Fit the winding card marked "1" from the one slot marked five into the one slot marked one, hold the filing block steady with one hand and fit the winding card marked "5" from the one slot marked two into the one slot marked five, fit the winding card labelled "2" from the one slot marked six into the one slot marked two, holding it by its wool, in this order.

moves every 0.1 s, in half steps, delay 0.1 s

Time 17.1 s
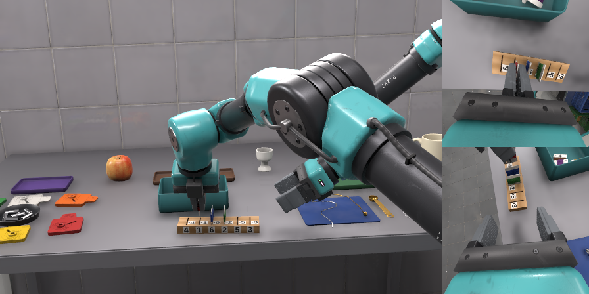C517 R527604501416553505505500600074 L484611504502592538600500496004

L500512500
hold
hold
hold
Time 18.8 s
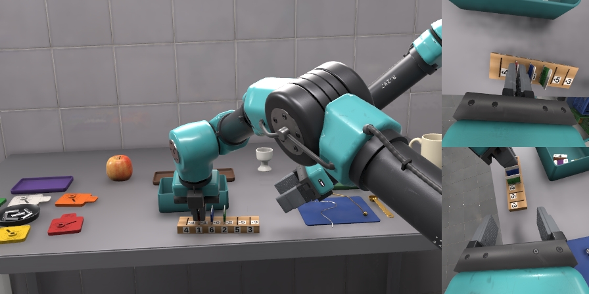C517 R527604501415553505505500600074 L484617504502592539600500496004

hold
hold
L500500500500500500513
hold
hold
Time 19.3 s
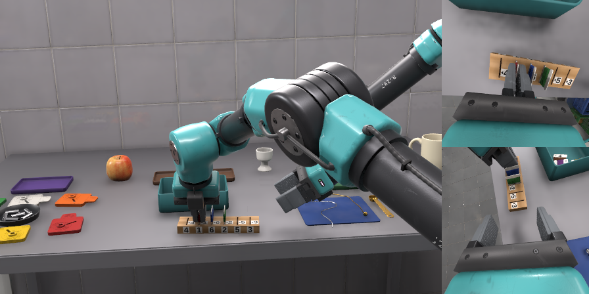C517 R527604501415553505505500600074 L484617504502592539600500496009

hold
R497504500 L500494500
R492510501 L500482500
R480518503 L500468500
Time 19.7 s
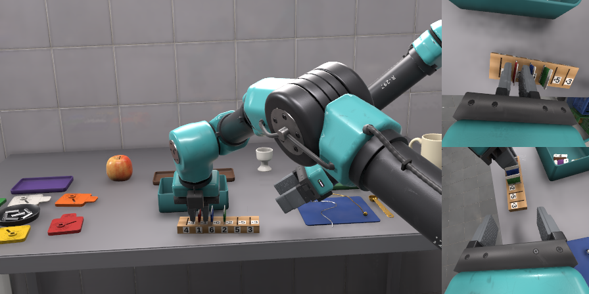C517 R527605501416553505505500600074 L484616504502592539600500496017

R469526502 L500458500
R464534501500498500497 L510456500
R463534503 L530462499
R466528503500500500496 L548478498
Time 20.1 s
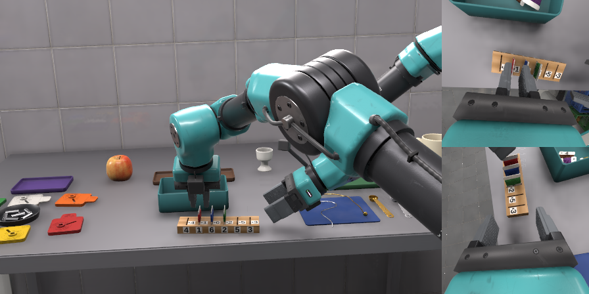C517 R520611502416553504504500600071 L486607504502592539600500496017

R469524502 L561494497
R476518502502500501495 L553506499
R480516500 L533514499
R486510499500500500492 L514516498
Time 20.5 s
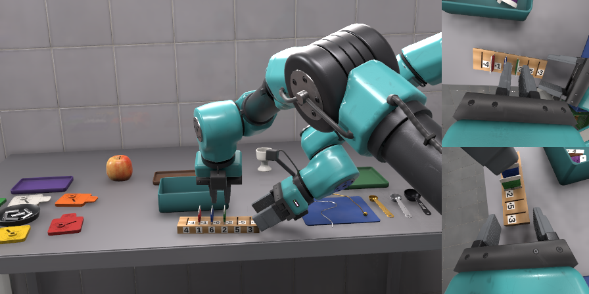C517 R514616502415553504504499600062 L497606504502592539600500496017

L507512500
R499500502
L500502500
hold
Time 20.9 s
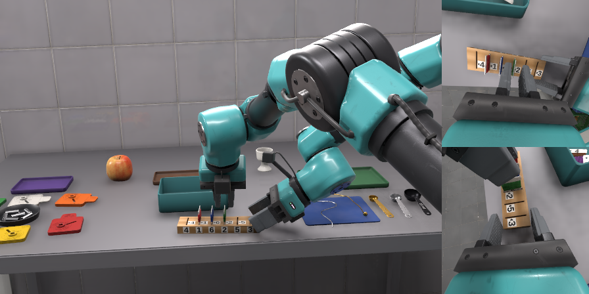C517 R513617502415553504504500600054 L499608504502592539600500496017

R500500500500500500491
hold
hold
hold
R500500500500500500494
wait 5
L500508500
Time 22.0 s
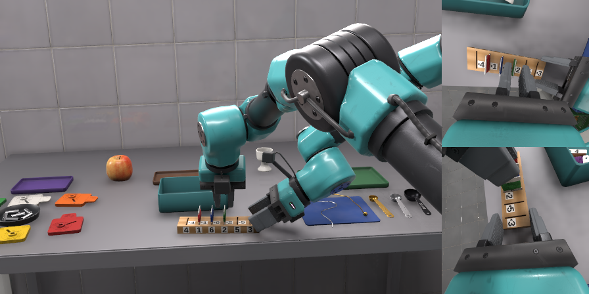C517 R513617502415553504504500600050 L498608504502592539600500496017

L500516500
L500526500
L500532500
L498528499
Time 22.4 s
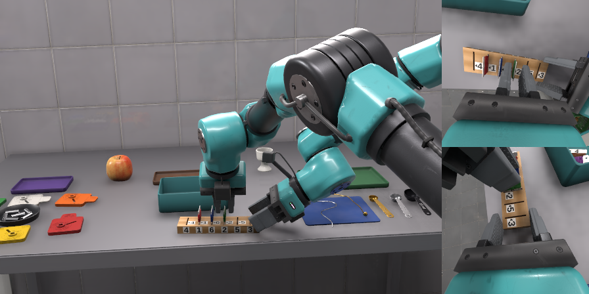C517 R513617502415553504504500600050 L499613504502592539600500496017

L498520499
L500510500
L500504500500502500500
hold
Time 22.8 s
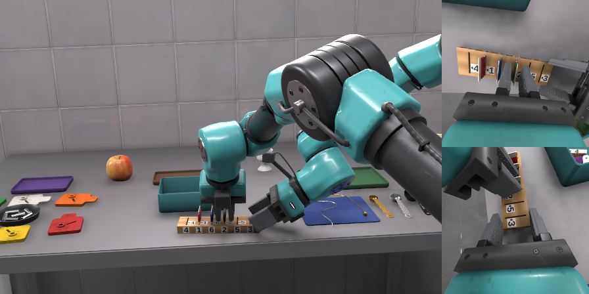C517 R513617502415553504504500600050 L499616504502592539600500496017

L500500500500500500489
hold
hold
hold
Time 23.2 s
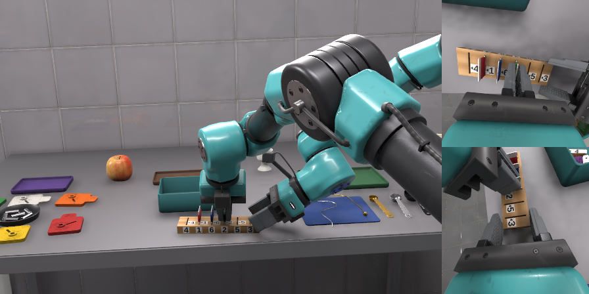C517 R513617502415553504504500600050 L499616504502592539600500495005

L500500500500500500497
hold
hold
L500500500500500500507
hold
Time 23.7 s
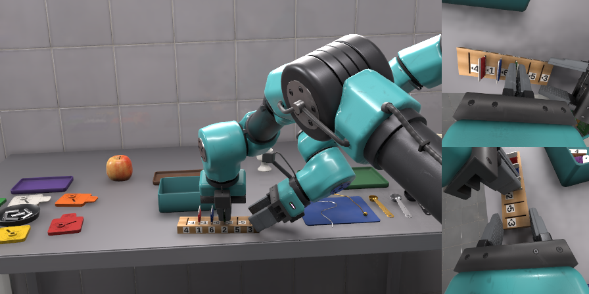C517 R513617502415553504504500600050 L498616504502592539600500495004

hold
hold
hold
L500486500
L503472500
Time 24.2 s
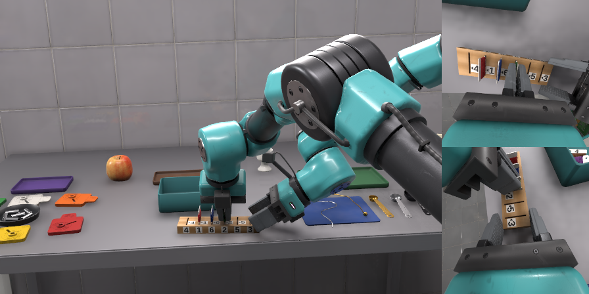C517 R513617502415553504504500600050 L499616504502592539600500495004

L518472498
L531484498
L533498499
L524514500
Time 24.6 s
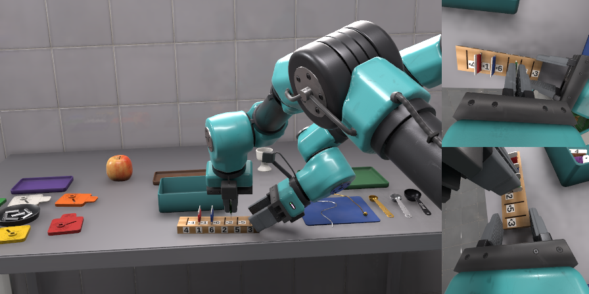C517 R513617502415553504504500600050 L503611503502592539600500495004

L513516499
hold
L500502500
hold
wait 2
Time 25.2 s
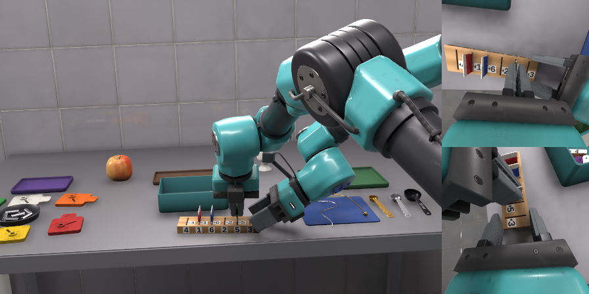C517 R513617502415553504504500600050 L505614503502592539600500495004

hold
L500504500
L500508500
L500510500
L500512500
L500512500
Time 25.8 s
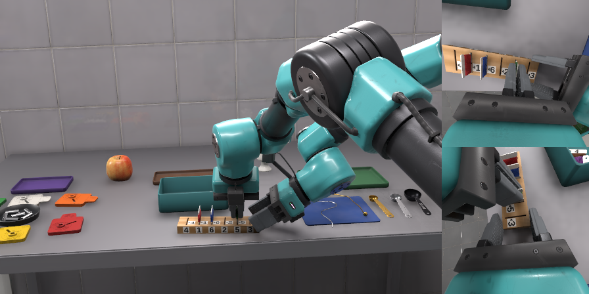C517 R513617502415553504504500600050 L505615503502592539600500495004

hold
hold
L500500500500500500513
hold
